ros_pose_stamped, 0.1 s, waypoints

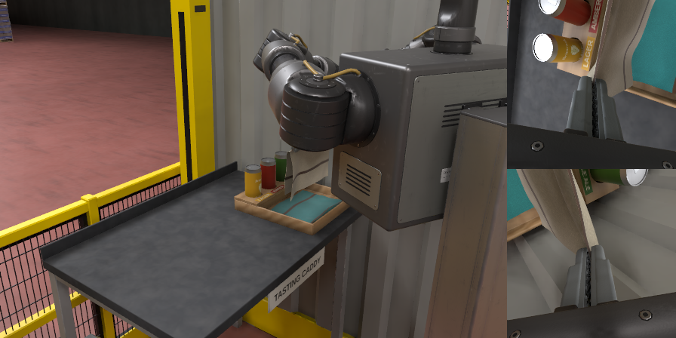R 764 -232 1064, 55 8 -83, 75 41 53, 2. L 665 -50 1065, 56 6 -83, -75 -40 -53, 2. Base. Camera -568 651 1537, 85 -38 -36, -41 -91 0
right_pose: {position: {x: 0.7641, y: -0.2318, z: 1.0644}, orientation: {x: 0.512, y: 0.809, z: 0.187, w: 0.220}}
right_gripper: {position: 0.0023}
left_pose: {position: {x: 0.6649, y: -0.0502, z: 1.0648}, orientation: {x: -0.806, y: 0.515, z: -0.229, w: 0.182}}
left_gripper: {position: 0.0023}
base: {forward: 0.0000, left: 0.0000, turn_left: 0.000}

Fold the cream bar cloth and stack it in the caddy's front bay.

right_pose: {position: {x: 0.7649, y: -0.2310, z: 1.0650}, orientation: {x: 0.512, y: 0.807, z: 0.190, w: 0.224}}
right_gripper: {position: 0.0000}
left_pose: {position: {x: 0.6651, y: -0.0493, z: 1.0649}, orientation: {x: -0.805, y: 0.514, z: -0.233, w: 0.182}}
left_gripper: {position: 0.0018}
base: {forward: -0.0001, left: 0.0000, turn_left: 0.001}
